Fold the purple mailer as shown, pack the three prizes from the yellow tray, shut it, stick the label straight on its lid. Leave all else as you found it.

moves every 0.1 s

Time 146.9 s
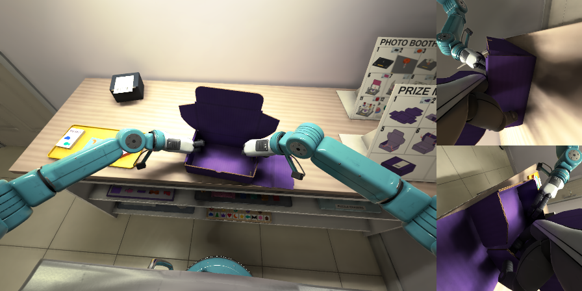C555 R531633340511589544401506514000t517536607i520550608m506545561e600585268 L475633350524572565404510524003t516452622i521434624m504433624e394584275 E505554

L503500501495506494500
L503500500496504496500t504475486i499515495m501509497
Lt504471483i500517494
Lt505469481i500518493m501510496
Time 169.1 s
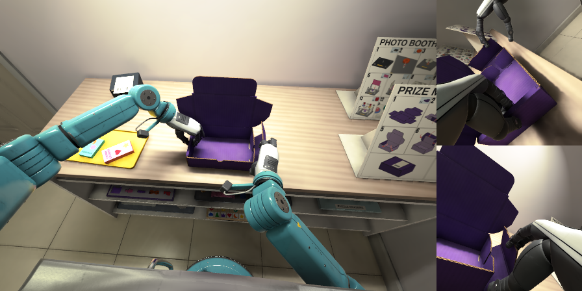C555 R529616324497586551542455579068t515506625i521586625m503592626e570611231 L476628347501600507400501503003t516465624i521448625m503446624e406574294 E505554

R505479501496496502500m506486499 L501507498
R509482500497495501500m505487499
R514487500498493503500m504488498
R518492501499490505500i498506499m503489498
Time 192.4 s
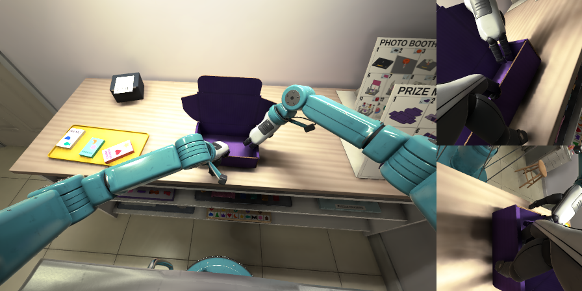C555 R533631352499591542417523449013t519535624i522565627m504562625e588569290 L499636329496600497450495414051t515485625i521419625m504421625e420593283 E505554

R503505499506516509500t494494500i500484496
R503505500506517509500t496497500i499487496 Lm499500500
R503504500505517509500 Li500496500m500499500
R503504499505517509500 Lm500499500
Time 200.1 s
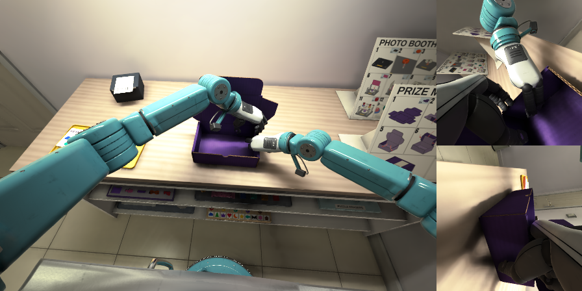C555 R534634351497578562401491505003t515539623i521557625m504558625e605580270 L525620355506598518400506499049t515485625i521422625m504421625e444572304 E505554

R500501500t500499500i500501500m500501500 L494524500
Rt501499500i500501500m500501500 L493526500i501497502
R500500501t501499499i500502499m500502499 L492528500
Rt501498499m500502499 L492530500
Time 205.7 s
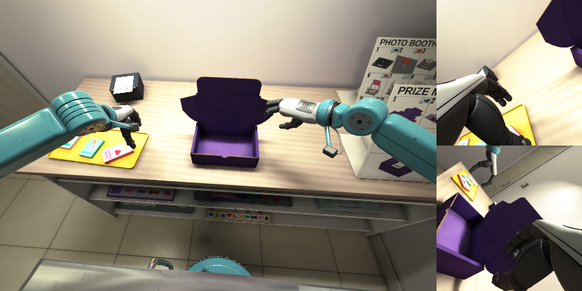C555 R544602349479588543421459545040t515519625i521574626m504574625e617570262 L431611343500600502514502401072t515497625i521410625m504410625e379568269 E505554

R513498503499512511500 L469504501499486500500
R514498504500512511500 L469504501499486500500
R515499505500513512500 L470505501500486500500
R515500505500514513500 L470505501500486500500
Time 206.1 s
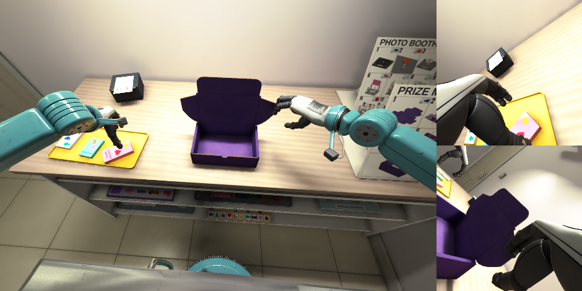C555 R550601351472584547438447558040t515519625i521574626m504574625e619572256 L418612343501600501535501406072t515497625i521410625m504410625e376566266 E505554

R515500506500515513500 L471506502499487501500e494493496
R514500506501514512500 L473505502499488501500
R509501504501509507500 L483503501500492500500
hold
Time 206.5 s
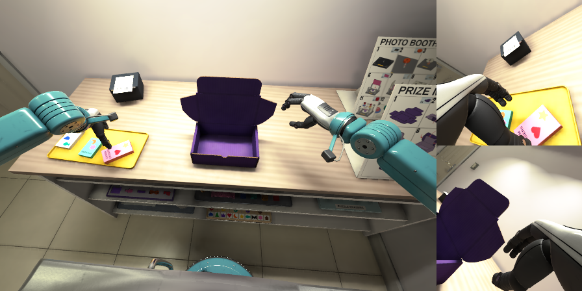C555 R555600353468579553459438567040t515519625i521574626m504574625e617579250 L407614344500600500550500413072t515497625i521410625m504410625e374563264 E505554

hold
R500500500
hold
L500500500
R500500499
R500499499
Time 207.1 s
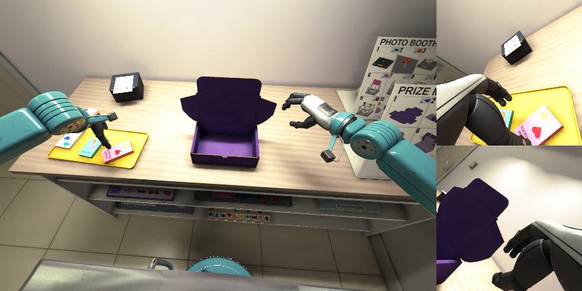C555 R555600353468579553459438567040t515519625i521574626m504574625e617580250 L407614344500600500550500413072t515497625i521410625m504410625e374563264 E505554

hold
hold
hold
L500522500
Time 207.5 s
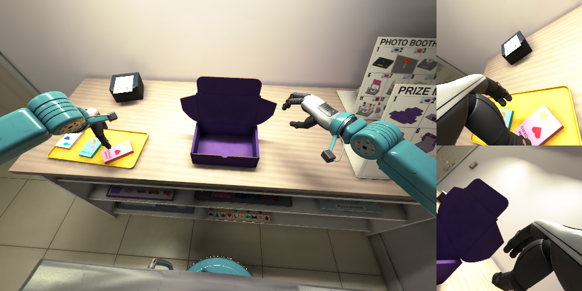C555 R555600353468579553459438567040t515519625i521574626m504574625e617580250 L407615344500600501550500413072t515497625i521410625m504410625e374563264 E505554

L501542500
L501545500
L501536500500500501500
L500528499
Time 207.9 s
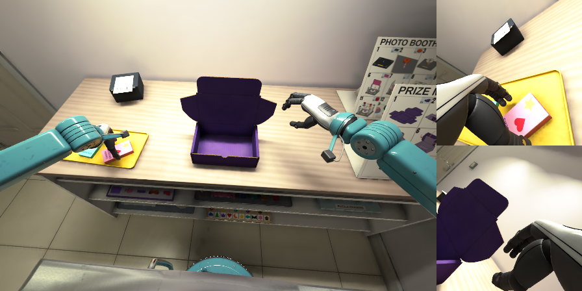C555 R555600353468579553459438567040t515519625i521574626m504574625e617580250 L407631344500600500550500413072t515497625i521410625m504410625e377571263 E505554

L500521500500500500500
L500512500
hold
R500501500
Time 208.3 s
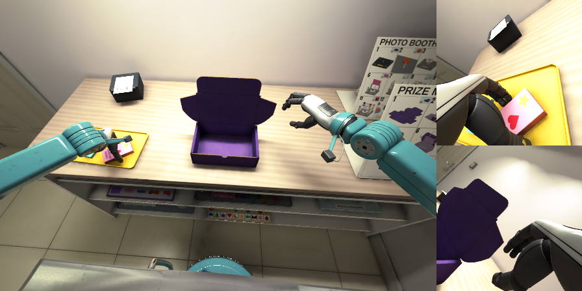C555 R555600353468579553459438567040t515519625i521574626m504574625e617580250 L407636344500600500550500413072t515497625i521410625m504410625e378573263 E505554

hold
Lt500498500i500503500m500503501
Lt500493500i500508500m500508501
Lt500489500i500512500m500512500
Lt500489500i500511500m500512500
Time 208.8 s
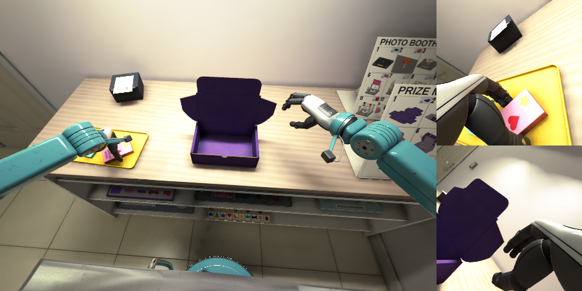C555 R555600353468579553459438567040t515519625i521574626m504574625e617580250 L407636344499600501550501413063t515493625i521418625m504413626e378573263 E505554

Lt500489500i500505500m500511500
Li499500500m500505500
Lt501499500i500502500m500500499
Lt501495499i500506499m500502499
Lt501490499i500510499m500504499
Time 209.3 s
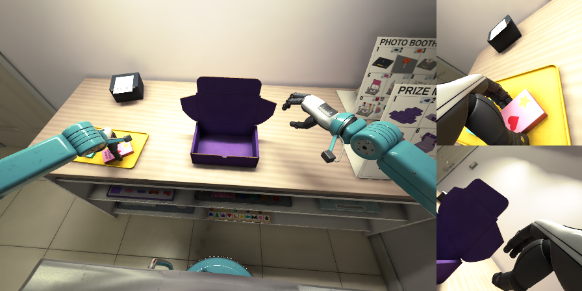C555 R555600353468579553459438567040t515519625i521574626m504574625e617580250 L407636344500600500550500413054t515490624i521421625m504421625e378573263 E505554

Lt501488499
Lt501486499i500511499m500505500
Li500511499
Lt501486499m500505499
Li500512498m500505499
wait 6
L501488498
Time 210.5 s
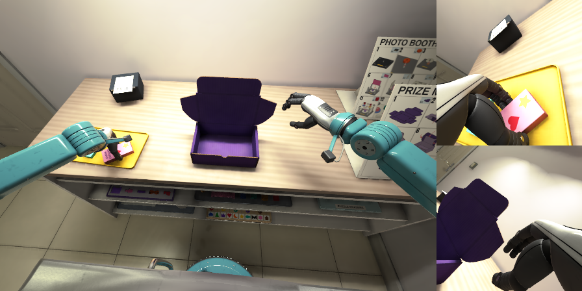C555 R555600353468579553459438567040t515519625i521574626m504574625e617580250 L407636344500600500550501413051t515489624i522424625m504423625e378573263 E505554

L502473498
L505462501500501500500
L512462501500503500500
L525463502500506500500e502493512
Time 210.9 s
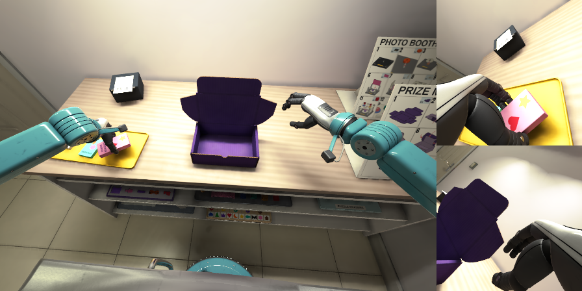C555 R555600353468579553459438567040t515519625i521574626m504574625e617580250 L410622344500600500548500412051t515489624i522424625m504423625e376569264 E505554

L537466503500509500500e509499518
L546473503500511500500e515506522
L549481503499511500500
L549490503499511500500
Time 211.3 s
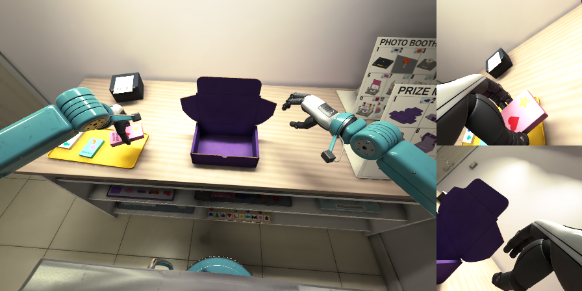C555 R555600353468579553459438567040t515519625i521574626m504574625e617580250 L428611345500600500535500406051t515489624i522424625m504423625e382570273 E505554

L549497503500512500500
L550500504500513500500
L552501504500514500500
L554501505500514499500e530508522
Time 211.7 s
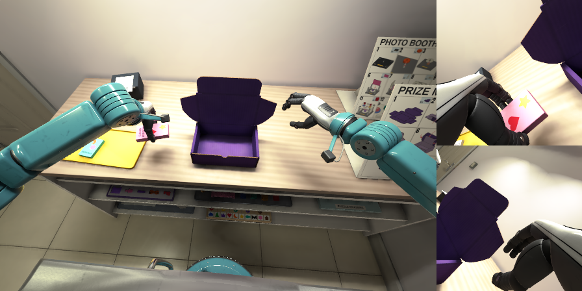C555 R555600353468579553459438567040t515519625i521574626m504574625e617580250 L449610347499600500517500401051t515489624i522424625m504423625e394576282 E505554

L555501504500514499500
L555501503500513500500
L555502502501511500500
L553502501501508499500
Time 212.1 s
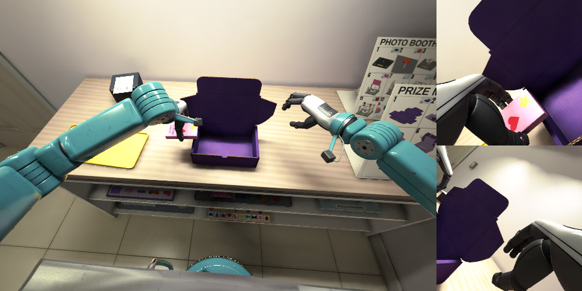C555 R555600353468579553459438567040t515519625i521574626m504574625e617580250 L470611348499600500500500400051t515489624i522424625m504423625e409579291 E505554

L551502500500506499500
L548504498e538501513
L546506497t500485499i499510499
L544508497
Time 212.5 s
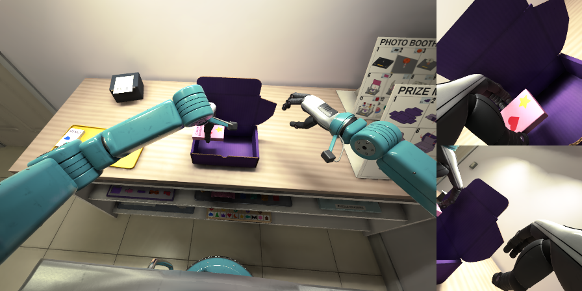C555 R555600353468579553459438567040t515519625i521574626m504574625e617580250 L492612348500600500493500400051t515489624i522424625m504423625e426581296 E505554

L540510497
L525507498
hold
hold
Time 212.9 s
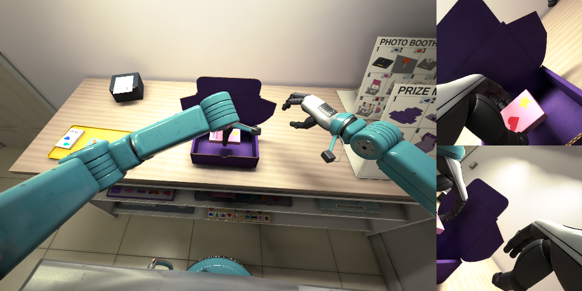C555 R555600353468579553459438567040t515519625i521574626m504574625e617580250 L505615347500600500493500400051t514489624i521424626m504423625e436582297 E505554

hold
L500517500
L500534501
L500542500
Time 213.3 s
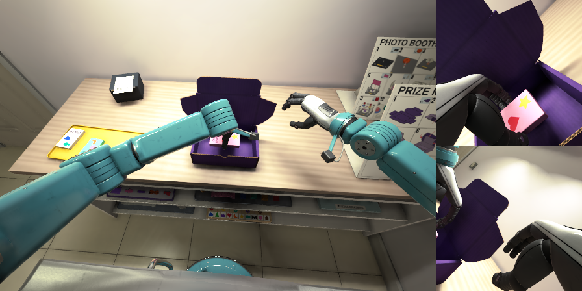C555 R555600353468579553459438567040t515519625i521574626m504574625e617580250 L505620347500600500493500400051t514489624i521424626m504423625e435584295 E505554

L500539500e500510492
L500531500
L499520500
L500510500
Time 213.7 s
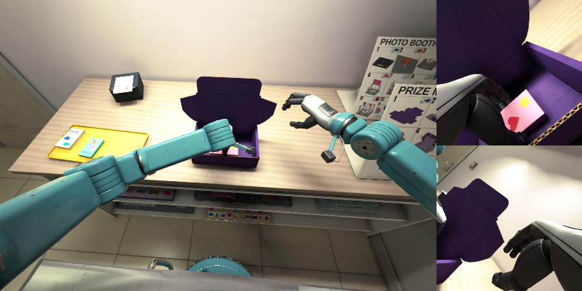C555 R555600353468579553459438567040t515519625i521574626m504574625e617580250 L505636347500600500493500400051t514489624i521424626m504423625e436588292 E505554

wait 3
Lt501493500i500505500m500502500
Lt501500500i500501500m500501500
Lt500501500i500499500m500499500
Lt500501500i500498500m500498500
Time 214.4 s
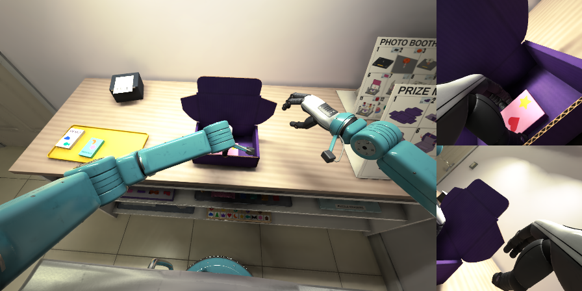C555 R555600353468579553459438567040t515519625i521574626m504574625e617580250 L505636347500600501493501400054t514492624i521423626m504423625e436588292 E505554

Lt500501500i500497500m500497500
Lt500502500i500496500m500497500
Lt500507500i500487500m500491500
Lt501507500i500486500m500490500
Lt501504500i500486499m500490500
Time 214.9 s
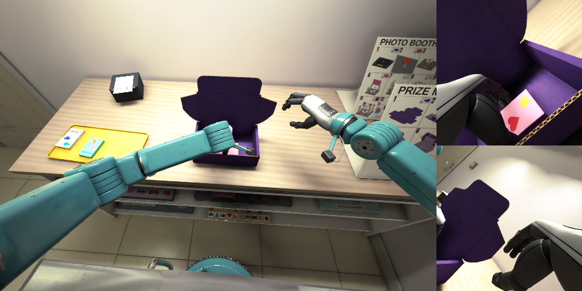C555 R555600353468579553459438567040t515519625i521574626m504574625e617580250 L505636347500600501493501400068t514497625i521414626m504415625e436588292 E505554

Lt501499500m500493500
Lt500497500i500499500m500498500
Lt501484500i500512501m500505500
Lt502472498i499521500m500511499
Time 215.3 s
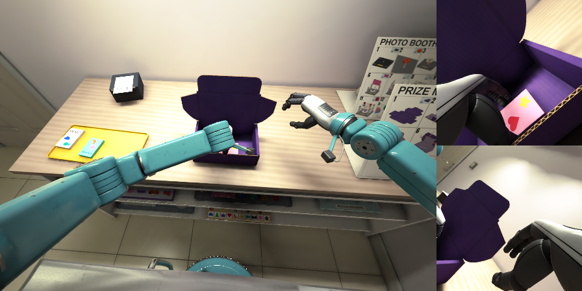C555 R555600353468579553459438567040t515519625i521574626m504574625e617580250 L505636347500600500493500400070t515495625i521410626m504411625e436588292 E505554

L500501500t502467496i499523499m500512499
L499495500t501476495i500517497m500509499
L499484500t501486497i500512498m500512499
L500480500t500493499i500508499m500510500
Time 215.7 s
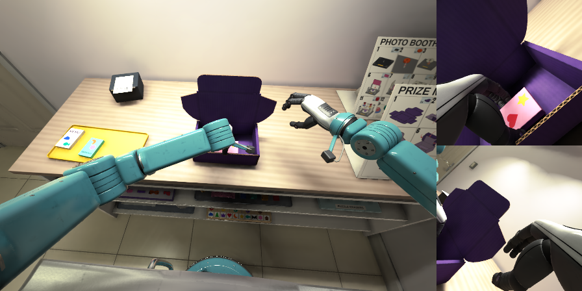C555 R555600353468579553459438567040t515519625i521574626m504574625e617580250 L505634347500600500493500400050t515483624i521419626m504418625e436587292 E505554

L500488500t499500500i500502500m500505500
Lt499503500i500498500m500502500
hold
hold
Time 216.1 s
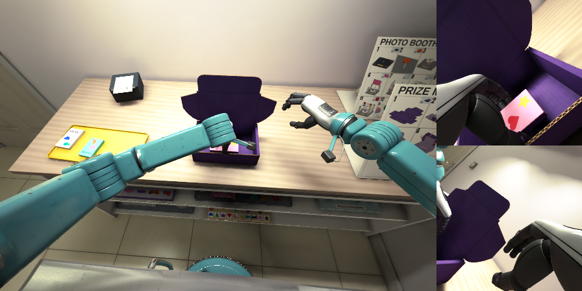C555 R555600353468579553459438567040t515519625i521574626m504574625e617580250 L505630347500600500493500400055t515490624i521419625m504421625e435587293 E505554

L497477499t500499500i500501500m500501500
L492457497m500499500
L483457497t500501500i500499500m500496500e484485510
L474470499t500507500i500493500m500490500
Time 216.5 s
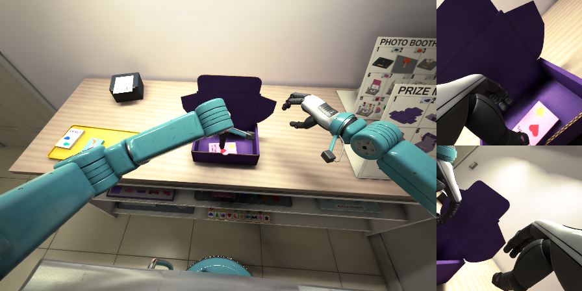C555 R555600353468579553459438567040t515519625i521574626m504574625e617580250 L503619346500600500493500400054t515489624i521420625m504421625e432583296 E505554

L462478501i500491500m500490500
L452484501
L450491501
L454496502
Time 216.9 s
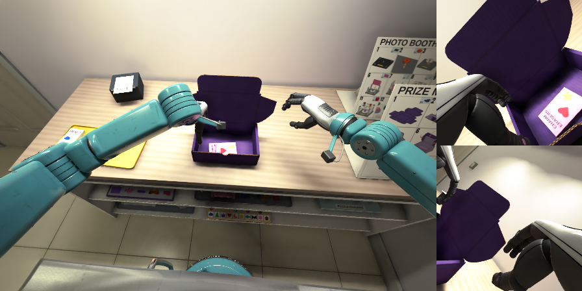C555 R555600353468579553459438567040t515519625i521574626m504574625e617580250 L483610346500600500493500400070t515496624i521411625m504410625e416580294 E505554

L458498503e465492489
L461500503500499501500e467491488
L462500504500498500500
L462500503500498500500
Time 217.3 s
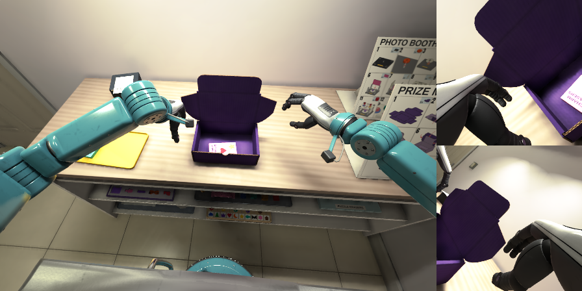C555 R555600353468579553459438567040t515519625i521574626m504574625e617580250 L468609347500600500494500400071t515496624i521411625m504410625e401577288 E505554

L462500503500497500500
L462500503500496500500
L462501503500496501500
L463500503500495501500
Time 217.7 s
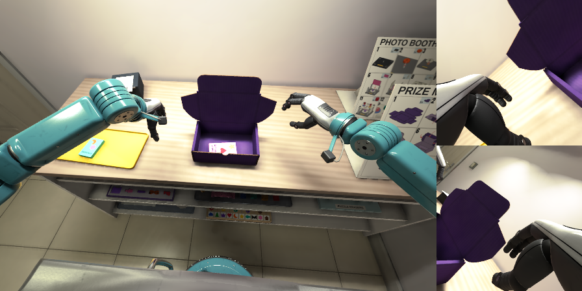C555 R555600353468579553459438567040t515519625i521574626m504574625e617580250 L449609349500600500499500400071t515496624i521411625m504410625e390574281 E505554

L464500503500495500500
L464500503499494500500
L464501503500493500500
L464501503500493500500e484487487
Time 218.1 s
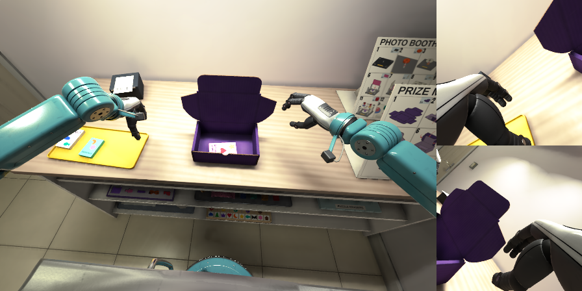C555 R555600353468579553459438567040t515519625i521574626m504574625e617580250 L434609350500600500508500400071t515496624i521411625m504410625e383570275 E505554

L464500503500492500500e485486488
L465500503500492500500
L466501503500491500500
L466501503500491500500
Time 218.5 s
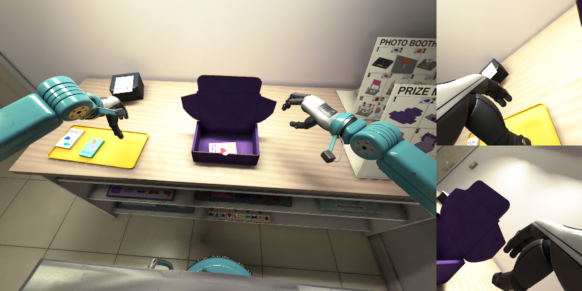C555 R555600353468579553459438567040t515519625i521574626m504574625e617580250 L420610351500600500518500402071t515496624i521411625m504410625e377565270 E505554

L467501503500490500500
L467501503500490500500
L468501504500489501500
L468501504500488501500
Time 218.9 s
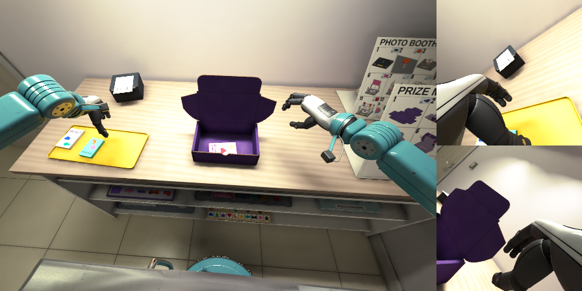C555 R555600353468579553459438567040t515519625i521574626m504574625e617580250 L405610353500600500534500406071t515496624i521411625m504410625e374562267 E505554

L469501503500488500500
L469501503500487500500
L470502503500487500500
L471502503500487500500
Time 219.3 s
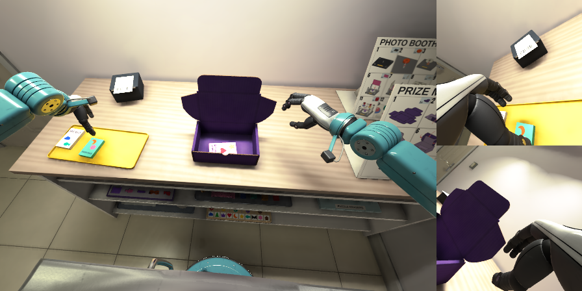C555 R555600353468579553459438567040t515519625i521574626m504574625e617580250 L391611354500600500551500414071t515496624i521411625m504410625e374561266 E505554

L472502503500486501500
L473501504500485501500
L473502504500485500500
L473502504500485500500
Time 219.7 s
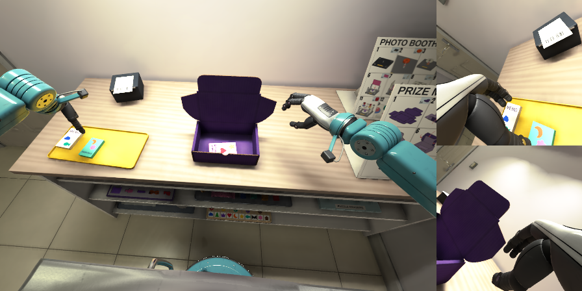C555 R555600353468579553459438567040t515519625i521574626m504574625e617580250 L379611356500600499568500427071t515496624i521411625m504410625e374562267 E505554

L474503503500484501500e504501508
L476502504501483501500
L476502504500483500500
L477503504500482500500
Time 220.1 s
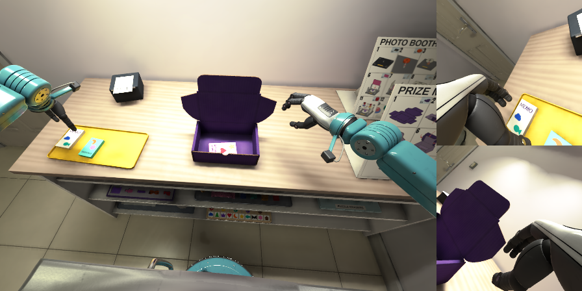C555 R555600353468579553459438567040t515519625i521574626m504574625e617580250 L370612357500600500582500443071t515496624i521411625m504410625e377563271 E505554

L477503504500482501500
L479503504500482501500
L480503504500481500500
L482503504500482500500
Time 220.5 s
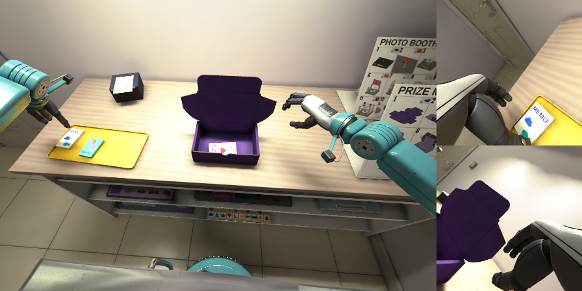C555 R555600353468579553459438567040t515519625i521574626m504574625e617580250 L359614359500600499596499471071t515496624i521411625m504410625e382564278 E505554

L489502502500489501500
L496501501
hold
hold
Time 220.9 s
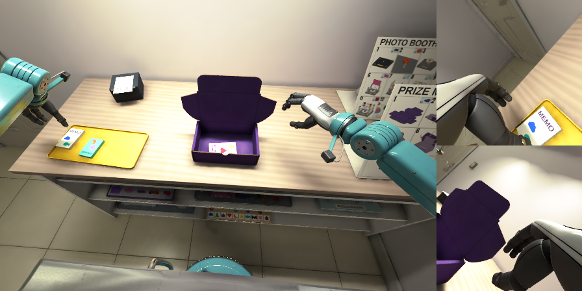C555 R555600353468579553459438567040t515519625i521574626m504574625e617580250 L356614359500600499598500481071t515496624i521411625m504410625e385565281 E505554

L500500500500508500500t500503500i500498500m500498500
L500501500500517500500t500508500i500492500m500492500
L500501499500527499500t500513500i500490501m500487500
L500501499500535499500
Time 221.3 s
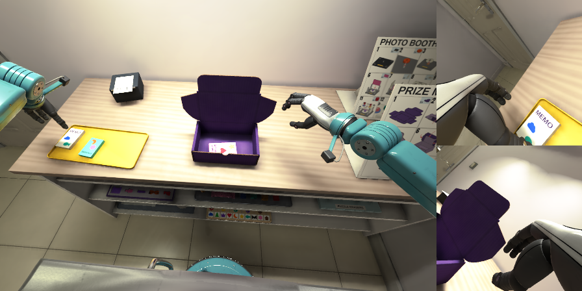C555 R555600353468579553459438567040t515519625i521574626m504574625e617580250 L356615359500600499591500459086t515504624i521403626m504403626e380564276 E505554

L500502499500542499500i500494499e478486471
L500502499500546499500
L500501499501545499500
L500501500501542499500
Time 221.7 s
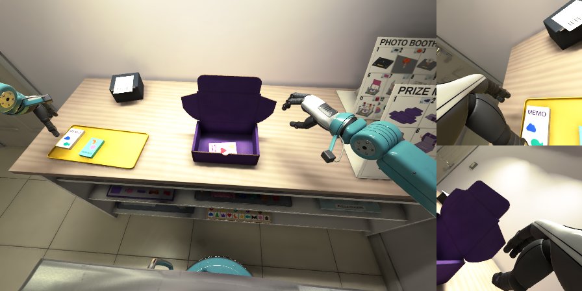C555 R555600353468579553459438567040t515519625i521574626m504574625e617580250 L356615359500600499548499412096t515509624i521400626m504397625e373559266 E505554

L499501500500540500500
L499501500500539500500
L500501500501535499500
L501502500501527499500
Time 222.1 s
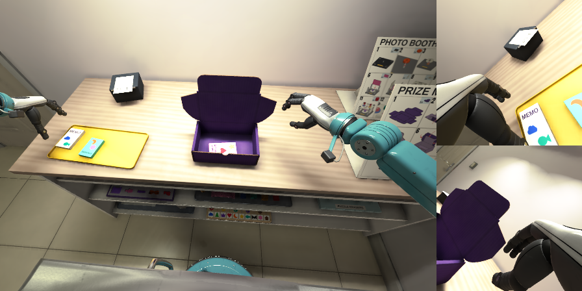C555 R555600353468579553459438567040t515519625i521574626m504574625e617580250 L356616359500600499501499400096t515509624i521400626m504397625e374559268 E505554

L501501500500518500500
hold
hold
hold
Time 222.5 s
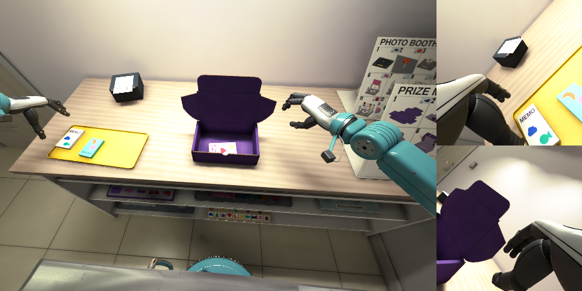C555 R555600353468579553459438567040t515519625i521574626m504574625e617580250 L356616359500600499479499402096t515509624i521400626m504397625e376560271 E505554

L501519499502500507500t500502500i500495499m500498500
L503538498503500513500e497509487
L503541497502500511500
L501532498502500506500
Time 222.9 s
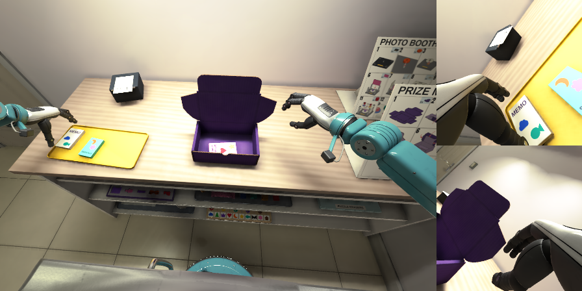C555 R555600353468579553459438567040t515519625i521574626m504574625e617580250 L357628358488599502479499402096t515511623i521396625m504395626e376563268 E505554

L500525499i500499500
L500520500
L500511500
hold
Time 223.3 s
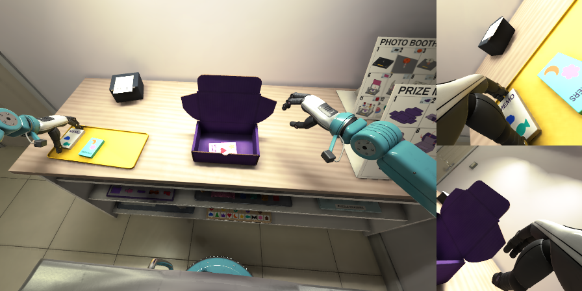C555 R555600353468579553459438567040t515519625i521574626m504574625e617580250 L357636358486599503479500402096t515511623i521395624m504396625e378567269 E505554

Lm500499500
Lm501499500
L500501500t500495501i500502501m501502500
Lt500493501i500508501m500508500
Li500511501m500511500
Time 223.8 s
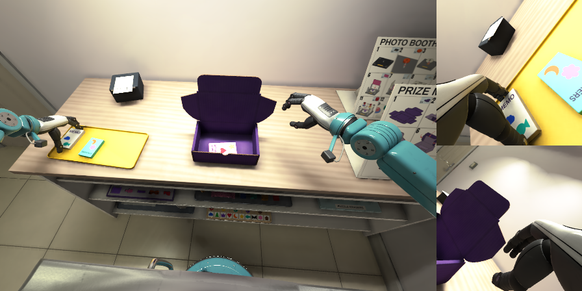C555 R555600353468579553459438567040t515519625i521574626m504574625e617580250 L357636358486599504479501402096t515508624i521397625m504397625e378567269 E505554

Li500506500m500505500
Lt500502500i500506500m500499500
Lt500498502i500503501m500501500
Lt500493503i500507502m500504500
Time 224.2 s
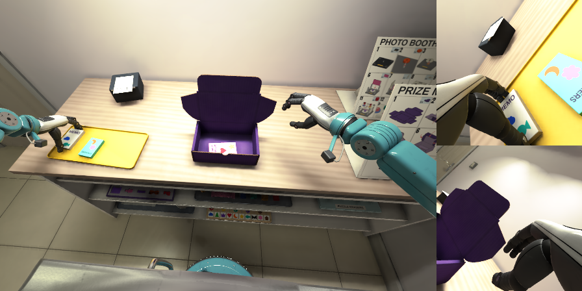C555 R555600353468579553459438567040t515519625i521574626m504574625e617580250 L357636358486599504479501402092t515507624i521401624m504400625e378567269 E505554

Lt500487503i500510502m500506500
Li500511502
hold
Lm500506501
